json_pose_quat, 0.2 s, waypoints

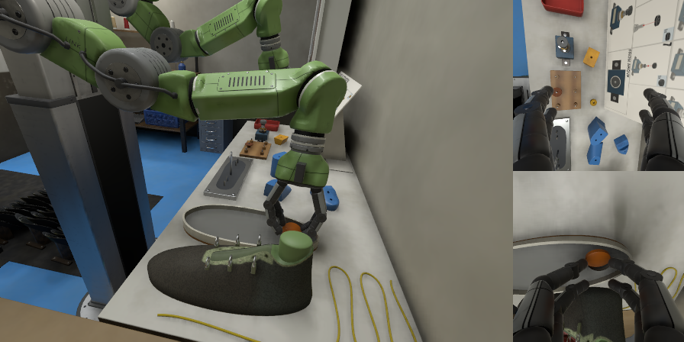R 494 -219 40, -2 -25 -97, 99 -15 2, 29, tips 18 -23 146, 18 22 147, -18 22 147, -18 -23 146. L 413 228 194, 25 18 -95, 97 0 25, 126, tips 18 74 147, 18 -74 147, -18 -74 147, -18 74 147. Base. Camera 466 -583 349, -12 87 -47, 98 17 7
{"right": {"position": [0.494, -0.219, 0.040], "rotation": [0.091, 0.752, 0.647, -0.091], "gripper": 0.029, "thumb": [0.018, -0.023, 0.146], "index": [0.018, 0.022, 0.147], "middle": [-0.018, 0.022, 0.147], "ring": [-0.018, -0.023, 0.146]}, "left": {"position": [0.413, 0.228, 0.194], "rotation": [0.027, 0.692, 0.705, 0.153], "gripper": 0.126, "thumb": [0.018, 0.074, 0.147], "index": [0.018, -0.074, 0.147], "middle": [-0.018, -0.074, 0.147], "ring": [-0.018, 0.074, 0.147]}, "base": [0.000, 0.000, 0.000]}

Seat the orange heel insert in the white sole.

{"right": {"position": [0.494, -0.217, 0.041], "rotation": [0.074, 0.768, 0.632, -0.072], "index": [0.018, 0.022, 0.146], "middle": [-0.018, 0.022, 0.146]}, "left": {"position": [0.412, 0.228, 0.194]}}
